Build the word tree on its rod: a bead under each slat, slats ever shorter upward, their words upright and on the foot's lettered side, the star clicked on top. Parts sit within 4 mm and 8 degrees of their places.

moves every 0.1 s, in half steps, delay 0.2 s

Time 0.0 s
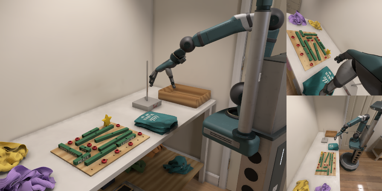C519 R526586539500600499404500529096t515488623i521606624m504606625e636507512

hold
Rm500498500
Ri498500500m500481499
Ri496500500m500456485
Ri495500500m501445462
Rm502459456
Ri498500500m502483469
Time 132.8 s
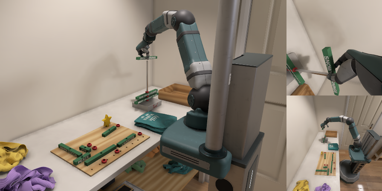C519 R505568633531585543418501557007t515531624i515561625m507545562e545508514

R500512500
R500512500
R500512500
R500512500
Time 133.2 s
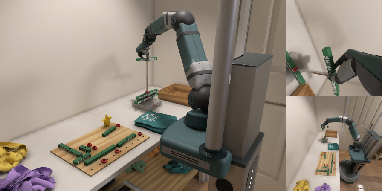C519 R505571633531584544417502556007t515531624i515561625m507545562e545509515

R500512498
R500514498498500500500
R500514500
R498516500
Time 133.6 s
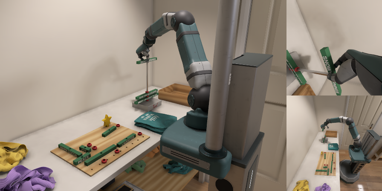C519 R505574633531584543417502556007t515531624i515561625m507545562e544509515

R498516500
hold
hold
hold
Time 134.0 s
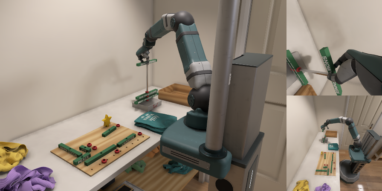C519 R505576633531585543417502556007t515531624i515561625m507545562e544509516

hold
hold
R500514500
R500534500
R500560500
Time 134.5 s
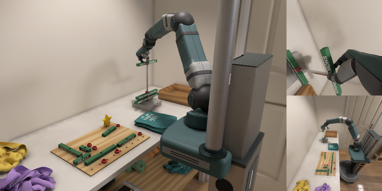C519 R505577633531585543417502556007t515531624i515561625m507545562e544510516

R500580500
R500598500
R498608500
R500610500
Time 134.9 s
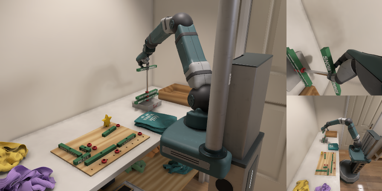C519 R505588633531585543417503556007t515531624i515561625m507545562e543512519

R500604500
R500590500
R500576498
R500556500
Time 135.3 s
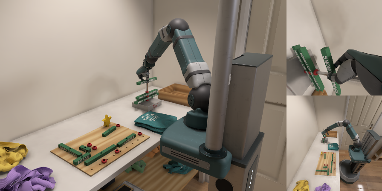C519 R505612633532585543417503556007t516531624i515561625m507545562e540520527

R500538500
R500518500
hold
R500500500
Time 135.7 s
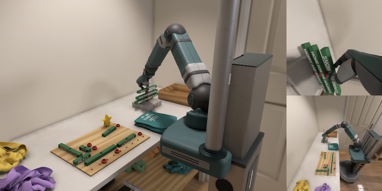C519 R505623633532585543417503556007t516531624i515561625m507545562e539523530

hold
Rt500511497i502490497
R498500500t500506499i501497500m500500501
Rt499489502i499513502m500499503
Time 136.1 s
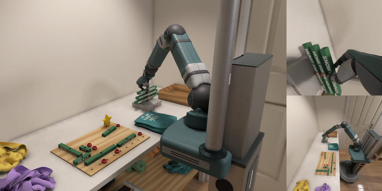C519 R505624633532585543417503556007t516531624i515561625m507545562e539524530

Rt499470502i499528502m500499507
Rt499463499i499536499m500500507
Rt501470497i501530496m500500506
Rt501482496i501517496m500500506
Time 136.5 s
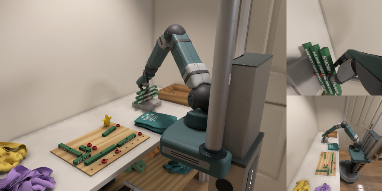C519 R505624633531585543417502556035t514513627i514582628m507544567e539524530

hold
Ri500503499
hold
hold
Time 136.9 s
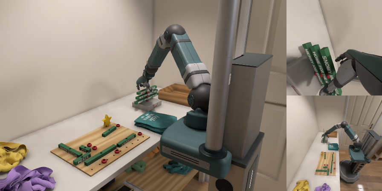C519 R505624633531585543417502556070t515489623i515604624m507544574e539524530

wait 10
R492496487499502504500t500504501i500496501
R479492473497506510500t500515501i500482499
R465492457492510517500t500516499i500483497
R457496446487516522500t500513496i500486491
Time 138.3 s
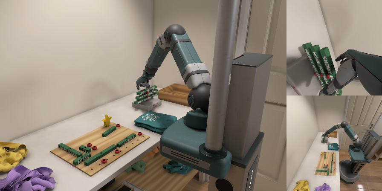C519 R505623632531585543417502556070t515489623i515605624m507544574e539523530

R452498437484520526500t500510489i501488484
R448500433482520528500t501511484i501489487
R449504431482522528500t501510487i501490493
R451508431482522528500t501511492i500497498
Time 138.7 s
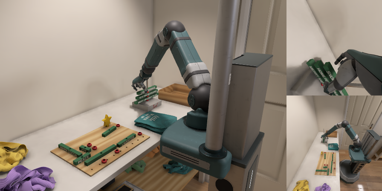C519 R495622620520593531426493566037t516510617i516579612m507544574e536518523

R453510429480522526500t499501500
R455512425480520526500t499502499i500496499m500500499
R460516422481522524500t500503499i500497500m499500500
R464520419479522523500t500501499i500500501
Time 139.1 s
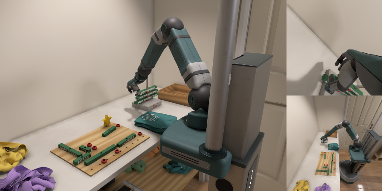C519 R484624605504598517439489578025t516519608i516574607m507544574e534514518

R469526415481522524500t500502499i500499500m500500499
R473532414481522524500t500502500i500499500m500499500
R477538412482522526500t500501499i500497499
R482542411482522526500t501500500i500499500m500500501
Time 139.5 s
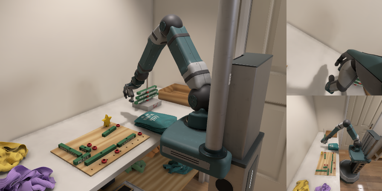C519 R478628590490599505452491587022t516521606i517572608m506544574e532513514

R484544411484520526500t501501500i500501500
R485544413484520526500
R486544422484518526500
R487540432487516522500
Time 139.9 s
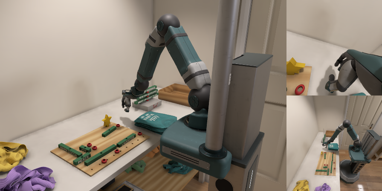C519 R473636571472596496467494594020t517522606i517570607m506543574e528512512

R490532450490512517500
R492520467492508511500
R494512483
R497504494500500502500
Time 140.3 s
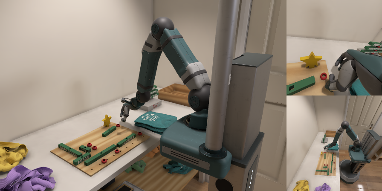C519 R470645556455589491480499598019t517523606i517571607m506544575e522516512

hold
hold
hold
hold
